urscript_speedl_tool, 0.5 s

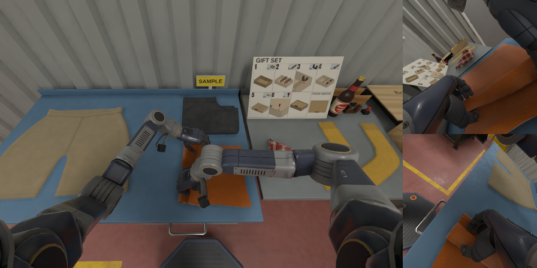R -29 654 223, 25 97 0, -97 25 5, 37, tips 15 21 124, 21 72 125, 4 73 126, -12 73 122, -28 75 109. L -10 655 409, 26 97 0, -96 26 5, 37, tips 15 -21 124, 21 -72 125, 4 -73 125, -12 -73 121, -28 -74 109. Base. Head 0 53. Camera 1507, 0 80 60, 100 0 0

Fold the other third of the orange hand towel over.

speedl(in_tool([0.000, -0.036, 0.011, 0.00, 0.00, 0.00]), a=5) # right
rq_move(157) # right
set_thumb([0.000, 0.000, 0.000]) # right
set_index([0.000, 0.000, 0.000]) # right
set_middle([0.000, 0.000, 0.000]) # right
set_ring([0.000, 0.000, 0.000]) # right
set_little([0.000, 0.000, 0.000]) # right
speedl(in_tool([0.001, -0.026, 0.009, 0.00, 0.00, 0.00]), a=5) # left
rq_move(157) # left
set_thumb([0.000, 0.000, 0.000]) # left
set_index([0.000, 0.000, 0.000]) # left
set_middle([0.000, 0.000, 0.000]) # left
set_ring([0.000, 0.000, 0.000]) # left
set_little([0.000, 0.000, 0.000]) # left
set_base([0.000, 0.000, 0.000])
set_head([0.00, 0.00])
